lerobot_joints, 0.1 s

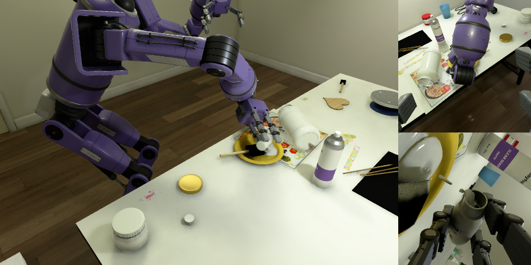R joints 122 47 -118 97 54 -116 -138, 639 -291 820, 29 -92 -25, 43 -11 90, 32. L joints 64 60 17 127 -74 85 -7, 497 104 1086, 23 -82 -52, -96 -29 2, 128. Torso joints 309. Camera 458 -1057 1383, -5 82 -57, 100 6 0
{"right_j1.pos": 121.7, "right_j2.pos": 47.5, "right_j3.pos": -118.1, "right_j4.pos": 96.6, "right_j5.pos": 53.6, "right_j6.pos": -115.7, "right_j7.pos": -138.2, "right_grip.pos": 25, "left_j1.pos": 64.2, "left_j2.pos": 59.9, "left_j3.pos": 16.5, "left_j4.pos": 127.2, "left_j5.pos": -74.4, "left_j6.pos": 85.5, "left_j7.pos": -7.1, "left_grip.pos": 100, "t1.pos": 309.1}

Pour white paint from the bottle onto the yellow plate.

{"right_j1.pos": 121.7, "right_j2.pos": 47.5, "right_j3.pos": -118.1, "right_j4.pos": 96.6, "right_j5.pos": 53.7, "right_j6.pos": -115.7, "right_j7.pos": -138.2, "right_grip.pos": 24, "left_j1.pos": 64.1, "left_j2.pos": 59.9, "left_j3.pos": 16.5, "left_j4.pos": 127.2, "left_j5.pos": -74.4, "left_j6.pos": 85.5, "left_j7.pos": -7.1, "left_grip.pos": 100, "t1.pos": 309.1}
